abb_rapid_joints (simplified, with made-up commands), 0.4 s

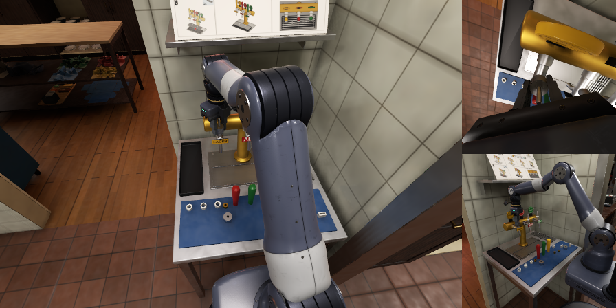R joints -11 43 58 0 79 -24, 601 109 258, 0 0 -100, 58 -82 0, 32. Torso joints 511. Base. Head -8 47. Camera 20 143 756, 67 -9 -74, -13 -99 0
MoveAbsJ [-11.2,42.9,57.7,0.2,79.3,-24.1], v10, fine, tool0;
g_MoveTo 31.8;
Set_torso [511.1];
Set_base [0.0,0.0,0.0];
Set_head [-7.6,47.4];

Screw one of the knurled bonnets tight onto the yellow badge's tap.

MoveAbsJ [-11.3,42.9,57.8,0.1,79.1,27.4], v10, fine, tool0;
g_MoveTo 22.0;
